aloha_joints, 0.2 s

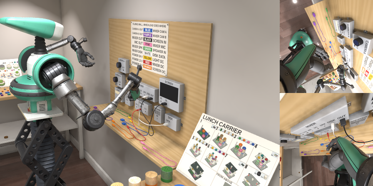R joints 25 29 -8 107 69 -90 75, 471 -117 254, -22 90 -39, 76 -10 -65, 9, tips 17 30 107, 18 65 108, 7 43 74, -10 41 66, -21 39 60. L joints -21 84 44 120 117 -75 134, 406 254 408, 35 -91 -21, -10 -25 96, 20, tips 15 -29 124, 21 -64 125, 4 -65 125, -12 -65 122, -28 -67 109. Torso joints 389. Base. Camera -339 -1579 737, 51 82 -28, 85 -52 1
[-0.373, 1.457, 0.761, 2.094, 2.042, -1.310, 2.336, 0.21, 0.015, -0.029, 0.124, 0.021, -0.064, 0.125, 0.004, -0.065, 0.125, -0.012, -0.065, 0.122, -0.028, -0.067, 0.109, 0.443, 0.500, -0.133, 1.859, 1.206, -1.578, 1.303, 0.09, 0.017, 0.030, 0.107, 0.018, 0.065, 0.108, 0.007, 0.043, 0.074, -0.010, 0.041, 0.066, -0.021, 0.039, 0.060, 0.389, 0.000, 0.000, 0.000]

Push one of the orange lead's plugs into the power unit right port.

[-0.374, 1.463, 0.758, 2.091, 2.045, -1.306, 2.335, 0.21, 0.015, -0.029, 0.124, 0.021, -0.064, 0.125, 0.004, -0.065, 0.125, -0.012, -0.065, 0.122, -0.028, -0.067, 0.109, 0.446, 0.499, -0.134, 1.854, 1.206, -1.578, 1.301, 0.10, 0.017, 0.030, 0.107, 0.017, 0.065, 0.108, 0.007, 0.043, 0.074, -0.010, 0.041, 0.066, -0.022, 0.040, 0.059, 0.389, 0.001, 0.047, 0.002]
